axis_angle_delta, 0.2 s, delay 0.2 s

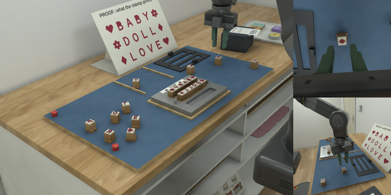R 522 -313 94, 0 0 -100, -99 -12 0, 28. Camera -111 864 604, 57 -67 -48, -77 -63 -4

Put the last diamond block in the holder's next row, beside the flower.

position: 0.0 0.1 -2.1
